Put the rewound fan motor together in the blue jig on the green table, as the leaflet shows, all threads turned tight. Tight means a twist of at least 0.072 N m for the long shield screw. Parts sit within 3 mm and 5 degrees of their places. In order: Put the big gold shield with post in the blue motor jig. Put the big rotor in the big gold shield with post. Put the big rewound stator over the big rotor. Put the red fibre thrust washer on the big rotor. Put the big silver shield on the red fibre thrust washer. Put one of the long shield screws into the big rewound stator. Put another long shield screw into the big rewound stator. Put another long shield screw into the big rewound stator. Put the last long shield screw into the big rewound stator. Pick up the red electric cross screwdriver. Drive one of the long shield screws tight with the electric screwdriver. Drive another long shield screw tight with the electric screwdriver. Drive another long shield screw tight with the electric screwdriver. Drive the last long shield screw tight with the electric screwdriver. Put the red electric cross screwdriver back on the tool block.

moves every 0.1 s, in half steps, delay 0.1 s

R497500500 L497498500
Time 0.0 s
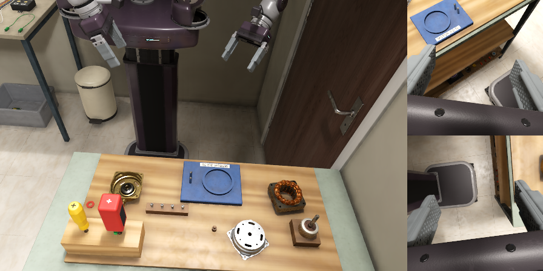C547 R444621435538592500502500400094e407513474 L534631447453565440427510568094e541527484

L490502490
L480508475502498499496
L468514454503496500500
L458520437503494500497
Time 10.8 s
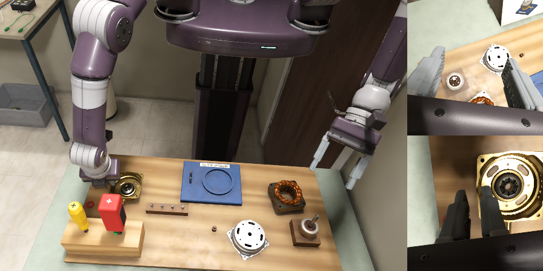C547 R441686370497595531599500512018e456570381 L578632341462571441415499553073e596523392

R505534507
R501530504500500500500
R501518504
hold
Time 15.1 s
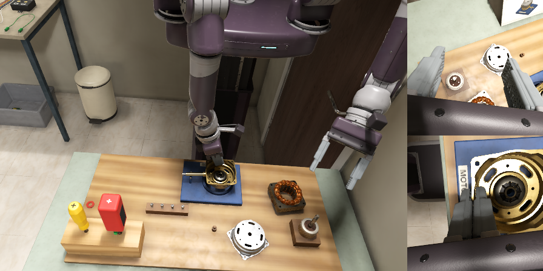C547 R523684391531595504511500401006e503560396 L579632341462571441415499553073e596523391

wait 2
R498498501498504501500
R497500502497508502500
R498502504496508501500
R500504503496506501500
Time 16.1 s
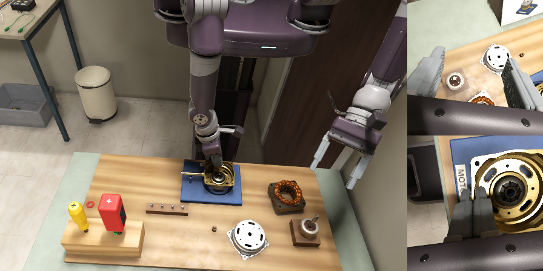C547 R522686391530595500506498400006e503562399 L579632341462571441415499553073e596523391

R500506503
R500508503
R498508501
R498508501
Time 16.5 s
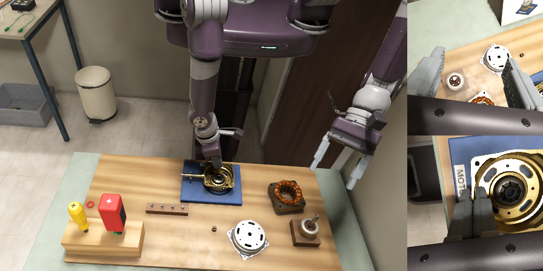C547 R523688391530595500506498400006e503564399 L579632341462571441415499553073e596523391

R498506501
hold
hold
hold
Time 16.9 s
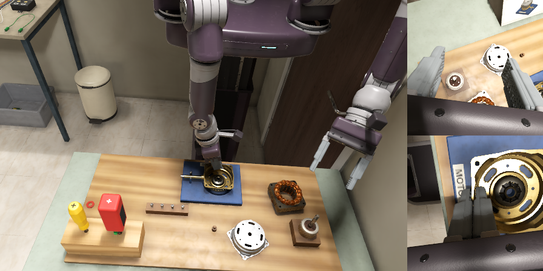C547 R522690391530595500506498400006e503566399 L579632341462571441415499553073e596523391

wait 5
R500498500500500500516
hold
hold
hold
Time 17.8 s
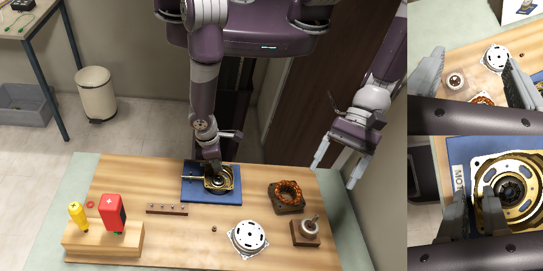C547 R523690390530595500506498400022e503566398 L579632341462571441415499553073e596523391

R498488504 L501508502
R498466504 L507528503
R495444503 L511552502
R489428508 L517574503
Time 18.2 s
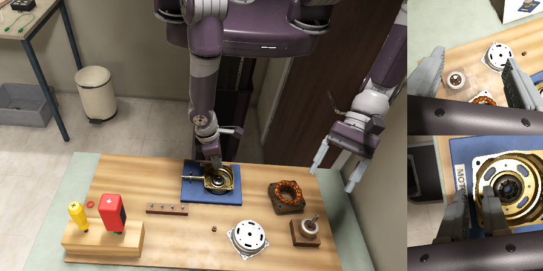C547 R522686391530595500506498400022e503562399 L579635341462571441415499553073e597526390

R473424517 L520586503
R451428527503500500500 L521590502
R435438536 L522594504
R423448544503500500500 L522592504
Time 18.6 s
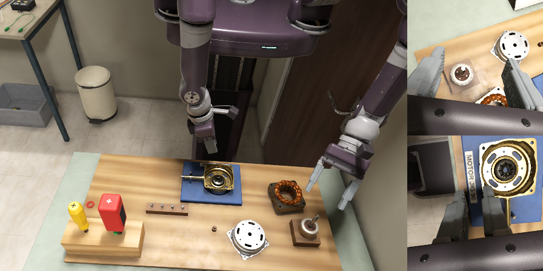C547 R515669395530595500506498400022e497546402 L584657341462571441415499553073e603543384

R418454547 L518582505500498497500
R419458545503500500500 L512568504
R432464538 L507554503
R450474530 L504542502
